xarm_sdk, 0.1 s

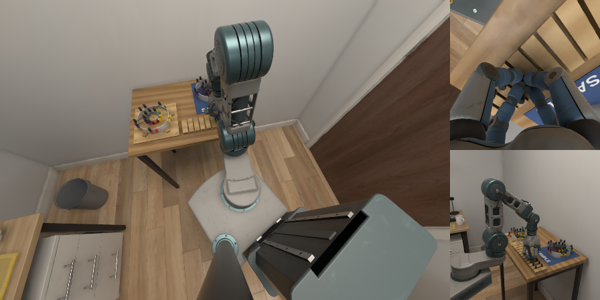R 421 -165 28, -1 -3 -100, 92 -39 0, 19, tips 0 -18 157, 11 0 157, 0 20 156, -14 0 157. Base. Camera -9 125 651, 37 -27 -89, -59 -81 0
arm.set_servo_cartesian([421.3, -165.0, 28.4, 179.8, 1.9, 67.1])
arm.set_gripper_position(103)
arm.move_thumb(0.0, -18.3, 156.7)
arm.move_index(10.5, 0.0, 156.9)
arm.move_middle(0.0, 20.1, 156.4)
arm.move_ring(-14.0, 0.0, 156.7)
base.move(0.0, 0.0, 0.0)

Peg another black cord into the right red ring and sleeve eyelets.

arm.set_servo_cartesian([421.3, -165.1, 35.9, 179.8, 1.9, 67.1])
arm.set_gripper_position(25)
arm.move_thumb(0.0, -8.4, 152.1)
arm.move_index(-3.5, 0.0, 148.6)
arm.move_middle(0.0, 6.0, 149.7)
arm.move_ring(1.1, 0.0, 148.5)
